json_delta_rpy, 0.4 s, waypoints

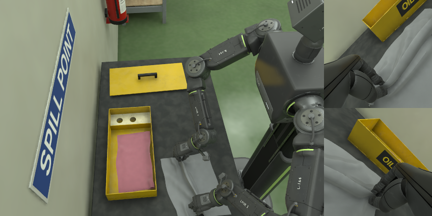R 427 74 40, 4 0 -100, 100 1 4, 0, tips 12 26 104, 17 38 104, 3 38 105, -11 38 102, -24 40 92. L 372 282 40, 1 0 -100, -100 -1 -1, 7, tips 13 -27 104, 17 -39 104, 3 -54 104, -11 -41 103, -24 -43 91. Base. Camera 552 603 1152, -5 -60 -80, -100 7 1

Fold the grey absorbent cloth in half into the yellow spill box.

{"right": {"position": {"x": 0.1, "y": 0.1, "z": 7.2}, "thumb": {"thumb_x": 1.0, "thumb_y": 13.0, "thumb_z": -4.0}, "index": {"index_x": -0.2, "index_y": -6.2, "index_z": -2.9}, "middle": {"middle_x": 0.1, "middle_y": -3.8, "middle_z": -1.5}, "little": {"little_x": 0.2, "little_y": 0.8, "little_z": -0.1}}, "left": {"position": {"x": -0.2, "y": 0.1, "z": 6.9}, "grip": 0.00, "thumb": {"thumb_x": 1.1, "thumb_y": -13.3, "thumb_z": -4.1}, "index": {"index_x": -0.9, "index_y": 7.7, "index_z": -3.2}, "middle": {"middle_x": 0.0, "middle_y": 0.1, "middle_z": 0.0}, "ring": {"ring_x": 0.0, "ring_y": -0.8, "ring_z": -0.1}, "little": {"little_x": 0.1, "little_y": 0.0, "little_z": 0.0}}}
